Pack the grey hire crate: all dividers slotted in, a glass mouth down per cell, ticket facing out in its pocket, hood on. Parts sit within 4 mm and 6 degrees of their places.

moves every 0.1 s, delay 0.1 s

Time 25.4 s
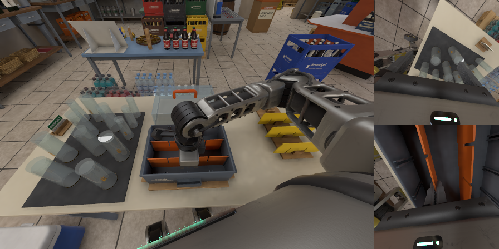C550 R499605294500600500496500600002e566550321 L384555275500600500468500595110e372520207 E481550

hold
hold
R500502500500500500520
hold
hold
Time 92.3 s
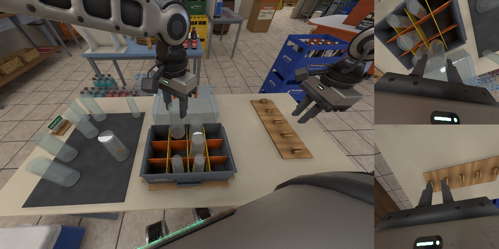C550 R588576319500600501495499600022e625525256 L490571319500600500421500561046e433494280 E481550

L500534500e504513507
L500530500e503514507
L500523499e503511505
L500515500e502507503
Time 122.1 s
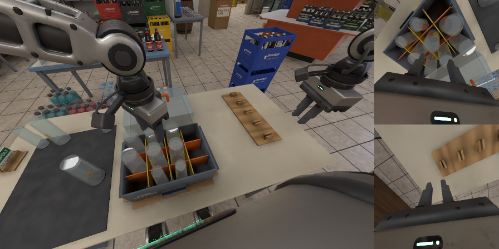C550 R588576319500600501496499600022e625525256 L474574302500600500421500561056e413493272 E481550

R500500500
hold
hold
hold
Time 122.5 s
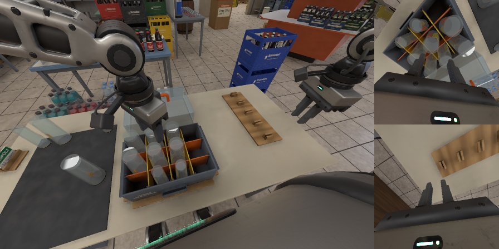C550 R588576319500600501496499600022e625525256 L474574302500600500421500561056e413493272 E481550

L492501497500500500513
L482501494
L469502491500501500500
L459503487
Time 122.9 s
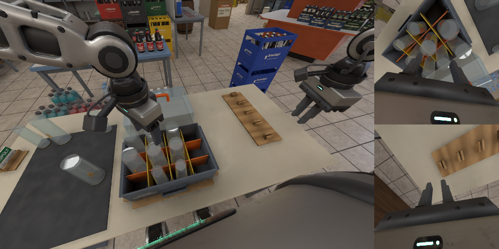C550 R588576319500600500496500600022e624525256 L471574301500600501421500561069e409493270 E481550

L454504485e464503470
L454503485500501500500e465504466
L454503486e467507464
L453504486e469510463
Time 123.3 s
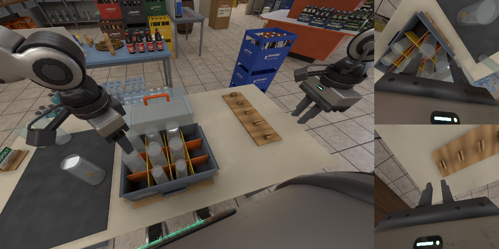C550 R588576319500600501496499600022e625525256 L451576294501600501422500562069e394495257 E481550

L454503486499501501500e472512462
L457503486e476514463
L463503488e480517467
L470502491500501500500e483520472
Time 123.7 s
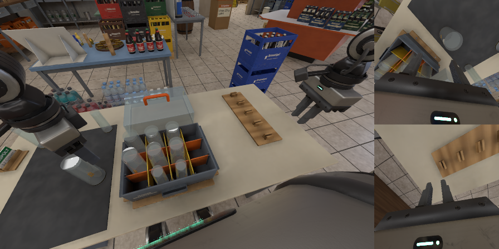C550 R588576319500600500496500600022e625525256 L431577288501600500422500563069e381501240 E481550

L480502493e489516481
L487501496
L493501498
L496500500
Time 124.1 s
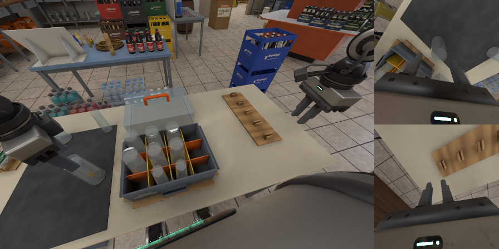C550 R588576319500600501496499600022e625525256 L421578285501600500423501564069e376508230 E481550

hold
L500500500
hold
hold
L500507500
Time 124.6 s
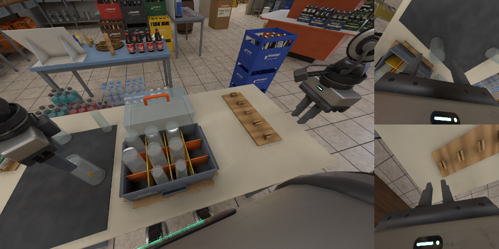C550 R588576319500600501496499600022e625525256 L420578285501600500423500564069e375508230 E481550

L500514500
L500520499
L500521500500500501500e497515505
L500517500
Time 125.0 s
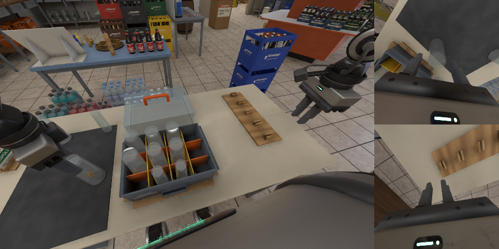C550 R588576319500600501496499600022e625525256 L420585284500600500423500564069e375510231 E481550

L500511500
hold
L500501500
L500500500500500500466
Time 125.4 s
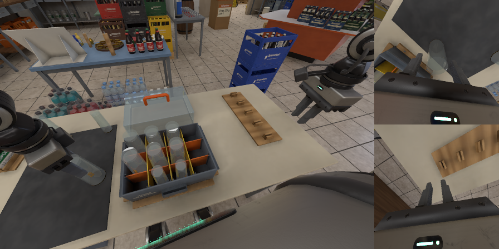C550 R588576319500600501496499600022e625525256 L420589284500600500423500564069e374514233 E481550

hold
hold
hold
L500498500
L500490500
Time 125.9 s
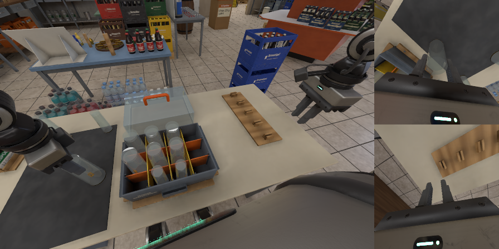C550 R588576319500600501496499600022e625525256 L420589284500600500423500564045e374514233 E481550

L501479500
L505465501
L511454503
L518451504e510475507
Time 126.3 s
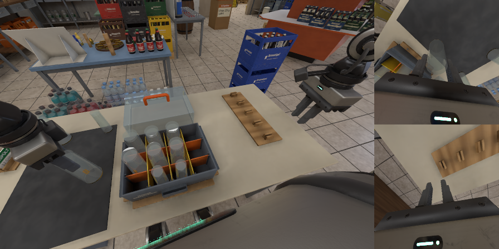C550 R588576319500600500496499600022e625525256 L421582284500600500423500564045e375511231 E481550

L524453505e513472512
L527454506e515473515
L528456506e517473515
L532460507e521473518
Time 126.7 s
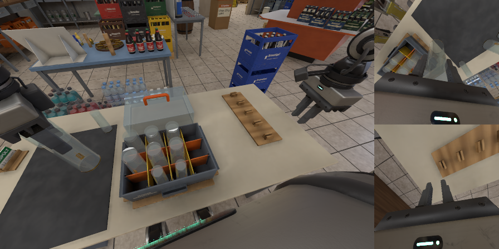C550 R588576319500600501496499600022e625525256 L431559287499600500423499564045e380500236 E481550

L537465508e524474521
L543477510e528477526
L549489511e532481530
L551496511e536484531
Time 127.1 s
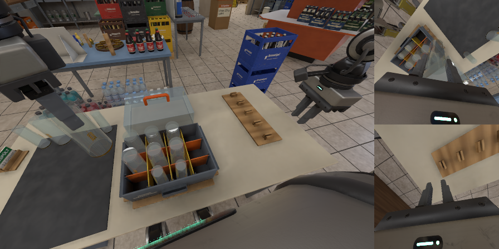C550 R588576319500600501496499600022e625525256 L447544290499600500423500564045e391488246 E481550

L552499511e538487530
L552500512e540489528
L552500512e542492526
L551499511e543495524
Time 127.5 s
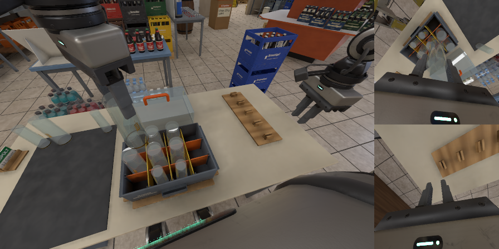C550 R588576319500600501496499600022e625525256 L470543295499600500423500564045e408482259 E481550

L551500511e544497521
L551501512e546500519
L550505511e545504517
L542518509e538509516
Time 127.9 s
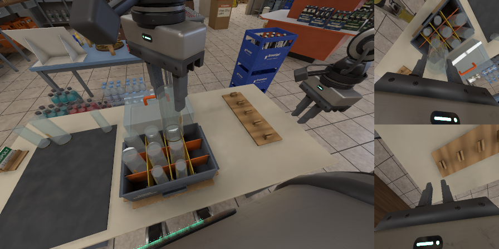C550 R588576319500600501496499600022e625525256 L493543300499600500423500564045e429480269 E481550

L531531508e529513515
L516537505501500499500e516514512
L505535502e505512509
L499526501e501509506
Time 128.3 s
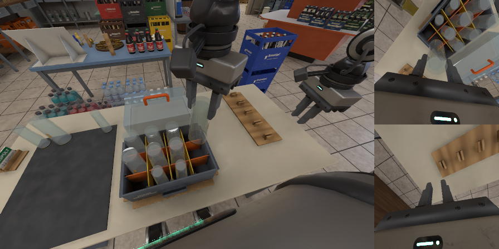C550 R588576319500600500496500600022e625525256 L507555303500600500423500564045e442485275 E481550

L499516500e500506504
L499509500e500503502
L499504500
hold
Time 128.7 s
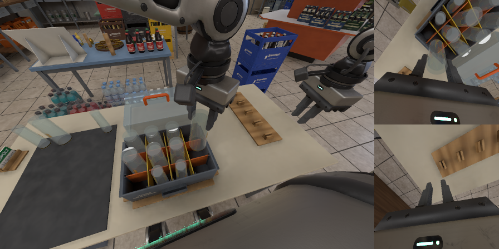C550 R588576319500600500496500600022e625525256 L507563303500600500423500564045e443488277 E481550

L500500500
hold
hold
L500507500
L500516499
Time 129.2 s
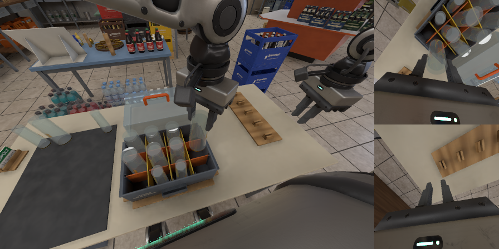C550 R588576319500600501496499600022e625525256 L507564303500600500423500564045e443488278 E481550

L499522499
L500525500
L500530500e506511507
L500534500e507512507
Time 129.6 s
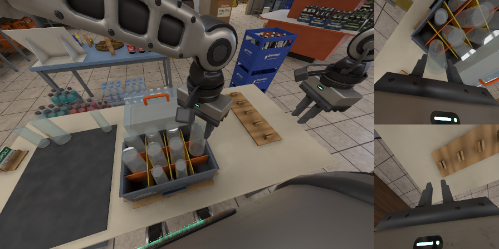C550 R588576319500600501496499600022e625525256 L507573303500600500423500564045e444492280 E481550

L500530500e506512506
L500523499e504510505
L500515500e503507503
L500509500
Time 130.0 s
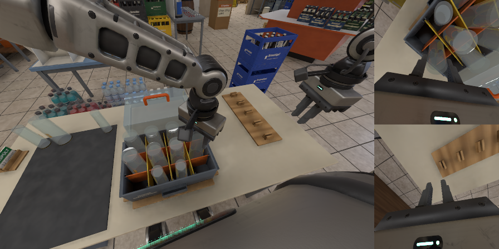C550 R588576319500600501496499600022e625525256 L507587303500600500423500564045e446498283 E481550

L500504500
hold
hold
L500501500500500500510
hold
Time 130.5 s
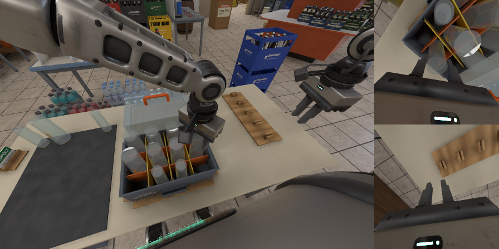C550 R588576319500600501496499600022e625525256 L507588303500600500423500564045e447499283 E481550

hold
hold
L500498500
L500490500
L499480500
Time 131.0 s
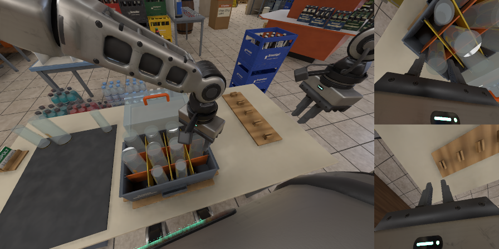C550 R588576319500600501496499600022e625525256 L507588303500600500423500564055e447499283 E481550

L498466500
L494456502e488480489
L481461507e479481489
L467472512e469488490
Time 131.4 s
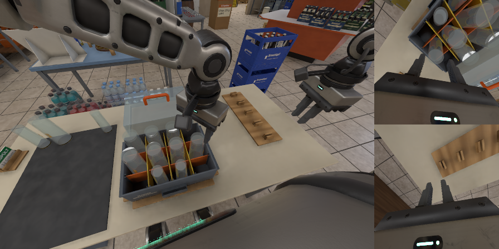C550 R588576319500600500496500600022e625525256 L506574304500600501423500564055e443492280 E481550

L457486515e464496492
L452496517e463502493
L451500517e464504492
L451500517e466505491
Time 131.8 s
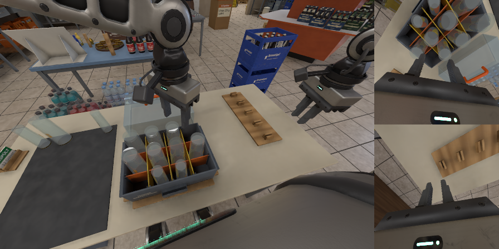C550 R588576319500600500496500600022e625525256 L488567310500600501423500564055e428490276 E481550

L451500517e468506490
L451501517e471507490
L452500517e473507489
L452500517e476508490
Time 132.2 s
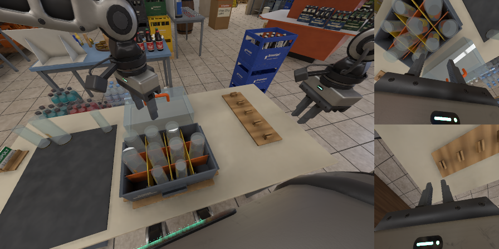C550 R588576319500600501496499600022e625525256 L466567317500600500423500564055e413493272 E481550

L451500517e478509491
L451501517e480509491
L451502517e483510493
L452504517e486511495
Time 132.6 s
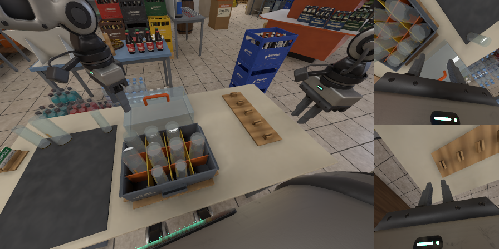C550 R588576319500600501496499600022e625525256 L445567325500600500423500564055e403497267 E481550

L452506516e488512496
L453508516e490513498
L454511516e492515501
L457515516500500500500e495516504
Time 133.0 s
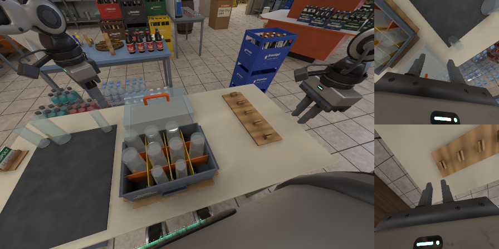C550 R588576319500600500496500600022e625525256 L426569331500600500423500564055e397502266 E481550

L468521512
L481525507
L491521503
L497515501
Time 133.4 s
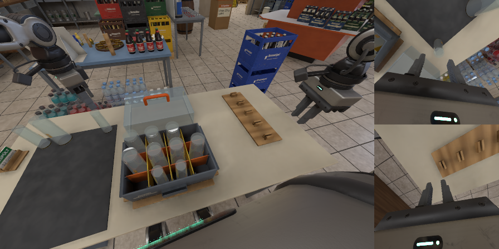C550 R588576319500600501496499600022e625525256 L409579337501600500423501564055e396510267 E481550

L499508500
L500504500
hold
hold
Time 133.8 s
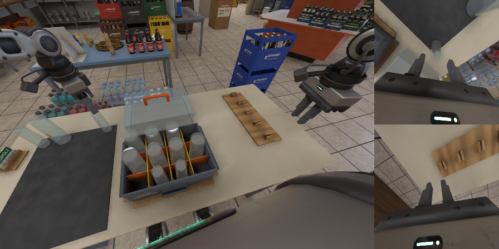C550 R588576319500600501496499600022e625525256 L408583337500600500423500564055e395512268 E481550

hold
L500507500
L500514500
L500520500
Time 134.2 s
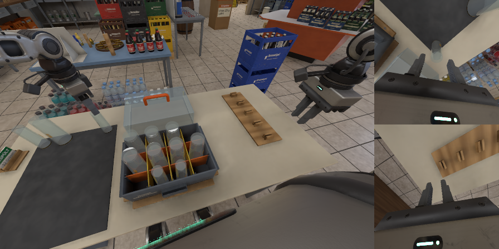C550 R588576319500600501496499600022e625525256 L408585337500600500423500564055e395513268 E481550

L500522500e502508504
L500518500
L500510500
L500504500
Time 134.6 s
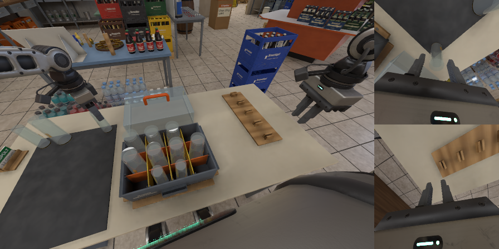C550 R588576319500600500496500600022e625525256 L408593337500600500423500564055e396516269 E481550

hold
hold
L500500500500500501466
hold
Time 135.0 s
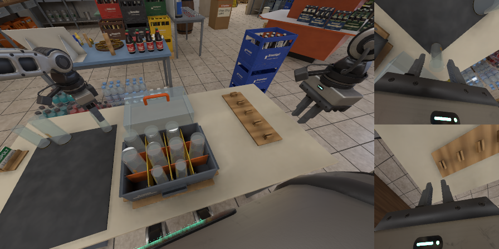C550 R588576319500600501496499600022e625525256 L408593337500600500423500564053e395517269 E481550

hold
hold
L500498500
L500489500
L502478499
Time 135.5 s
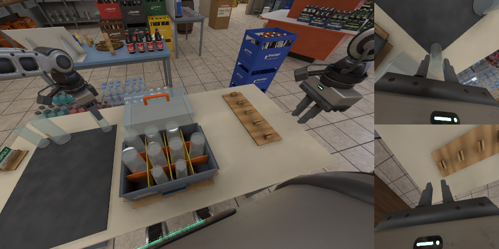C550 R588576319500600500496499600022e625525256 L408593337499600500423499564033e396516270 E481550

L510466495500499500500
L519457491e501474492
L527456488500498500500e503471491
L533461485499497499500e504474492
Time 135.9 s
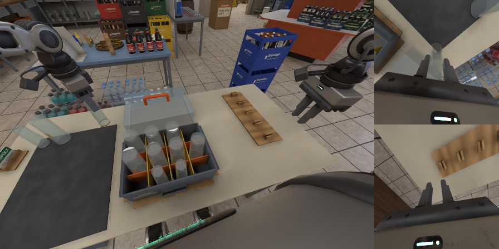C550 R588576319500600500496500600022e625525256 L412580335499600501422499563033e395509267 E481550

L536464483499497499500e505477493
L537465482500498500500e507477493
L539467482500498500500e510478494
L541470481499497500500e512479496
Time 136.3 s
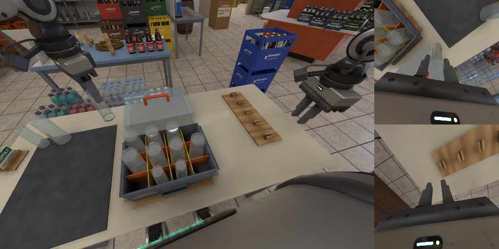C550 R588576319500600500496500600022e625525256 L430561327500600501420499559033e398498263 E481550

L543474480499496500500e513481498
L544479479500497500500e515482499
L546487478500497500500e517484501
L548494478500496499500e520486503
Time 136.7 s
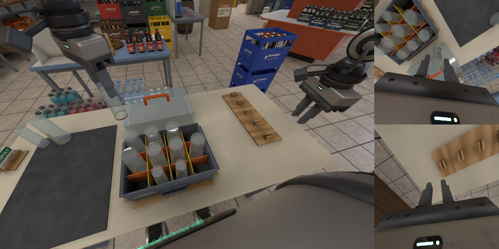C550 R588576319500600500496500600022e625525256 L449551318499600500417499555033e404489262 E481550

L549498478500496499500e522487505
L549499477500497499500e525488506
L549499477500497500500e527488507
L549500477500497500500e530489507
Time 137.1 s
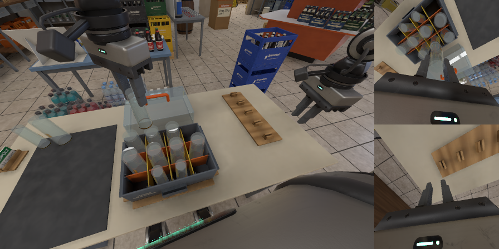C550 R588576319500600500496500600022e625525256 L468550309500600500414500551033e413483264 E481550

L549500478500497499500e533490506
L549500478500496499500e535491504
L549500477500496500500e537492503
L548502478500497500500e538494503
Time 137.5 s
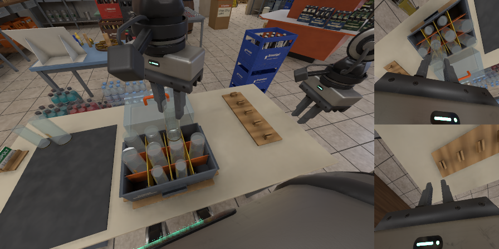C550 R588576319500600500496500600022e625525256 L490550299500600500411500546033e428478266 E481550

L543512480500497499500e536498504
L536524483500497499500e533503506
L521533490e524508508
L508535496e513510509
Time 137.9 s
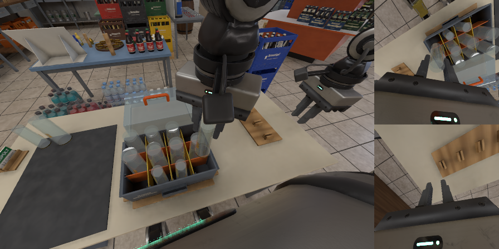C550 R588576319500600501496499600022e625525256 L510557290500600500409499542033e445477268 E481550

L501527499e507508508
L499517501e504505505
L499509500
L500504500
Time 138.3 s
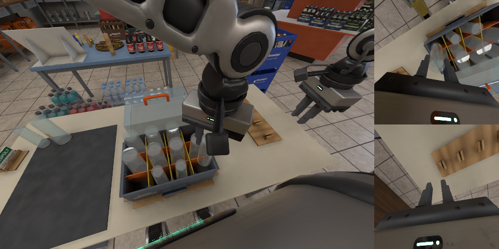C550 R588576319500600501496499600022e625525256 L511568289500600500409500541033e449481272 E481550

L500501500
hold
hold
L499508500
L499516500
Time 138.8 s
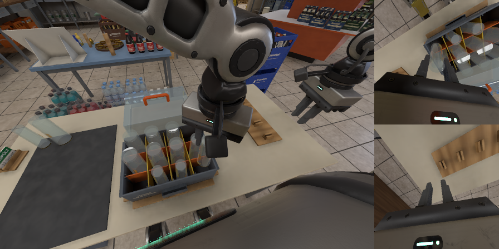C550 R588576319500600500496500600022e625525256 L511569289500600500409500542033e449481272 E481550

L500522499
L500526499
L500530500e506517512
L500534500e502525517
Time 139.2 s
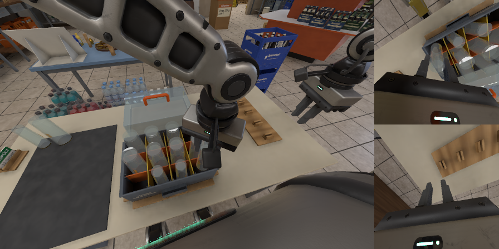C550 R588576319500600501496499600022e625525256 L511576289500600500409500542033e452485275 E481550

L500531500e500526516
L500524500e499523513
L500515500e498517509
L500509500e498511506
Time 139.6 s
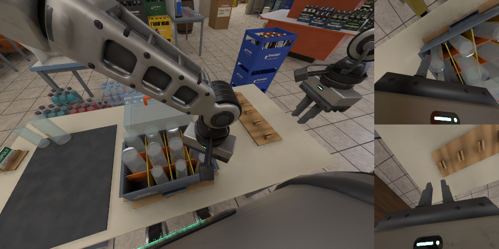C550 R588576319500600500496500600022e625525256 L511590289500600500409500542033e452495281 E481550

L500504500
hold
hold
L500502500500500500510
hold
